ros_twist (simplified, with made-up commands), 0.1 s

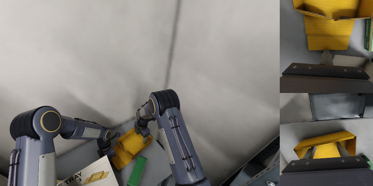R 535 -154 14, -3 7 -100, -94 -35 0, 69. L 429 67 24, -17 0 -99, -88 -45 15, 0. Base. Camera 55 -20 794, 76 -20 -62, -25 -97 0

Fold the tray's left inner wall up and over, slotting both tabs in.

right_twist: {linear: {x: 0.000, y: 0.000, z: 0.000}, angular: {x: 0.00, y: 0.00, z: 0.00}}
right_gripper: {position: 0.070}
left_twist: {linear: {x: 0.010, y: -0.035, z: 0.050}, angular: {x: -0.21, y: -0.59, z: 0.22}}
left_gripper: {position: 0.040}
cmd_vel: {linear: {x: 0.000, y: 0.000}, angular: {z: 0.00}}
